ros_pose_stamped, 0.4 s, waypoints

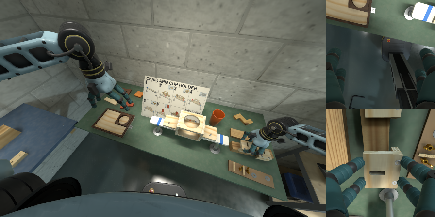R 392 -439 93, 1 0 -100, -99 13 -1, 50, tips 19 -30 130, 19 36 131, -19 34 131, -19 -32 131. L 388 238 373, 0 0 -100, 0 -100 0, 112, tips 19 66 131, 19 -66 131, -19 -66 131, -19 66 131. Base. Camera 128 7 695, 62 7 -78, 11 -99 0
right_pose: {position: {x: 0.3916, y: -0.4388, z: 0.0931}, orientation: {x: -0.658, y: 0.753, z: -0.001, w: 0.003}}
right_gripper: {position: 0.0498}
right_thumb: {thumb_x: 0.0186, thumb_y: -0.0301, thumb_z: 0.1305}
right_index: {index_x: 0.0186, index_y: 0.0359, index_z: 0.1311}
right_middle: {middle_x: -0.0186, middle_y: 0.0343, middle_z: 0.1312}
right_ring: {ring_x: -0.0186, ring_y: -0.0316, ring_z: 0.1309}
left_pose: {position: {x: 0.3877, y: 0.2379, z: 0.3726}, orientation: {x: 1.000, y: 0.000, z: -0.001, w: 0.000}}
left_gripper: {position: 0.1117}
left_thumb: {thumb_x: 0.0186, thumb_y: 0.0661, thumb_z: 0.1310}
left_index: {index_x: 0.0186, index_y: -0.0661, index_z: 0.1311}
left_middle: {middle_x: -0.0186, middle_y: -0.0661, middle_z: 0.1311}
left_ring: {ring_x: -0.0186, ring_y: 0.0661, ring_z: 0.1310}
base: {forward: 0.0000, left: 0.0000, turn_left: 0.000}

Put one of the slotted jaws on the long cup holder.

right_pose: {position: {x: 0.4109, y: -0.4023, z: 0.1802}, orientation: {x: -0.655, y: 0.756, z: 0.002, w: 0.000}}
right_gripper: {position: 0.0348}
right_thumb: {thumb_x: 0.0186, thumb_y: -0.0161, thumb_z: 0.1272}
right_index: {index_x: 0.0186, index_y: 0.0109, index_z: 0.1261}
right_middle: {middle_x: -0.0186, middle_y: 0.0104, middle_z: 0.1255}
right_ring: {ring_x: -0.0186, ring_y: -0.0087, ring_z: 0.1244}
left_pose: {position: {x: 0.3879, y: 0.2380, z: 0.3725}, orientation: {x: 1.000, y: 0.001, z: -0.001, w: 0.001}}
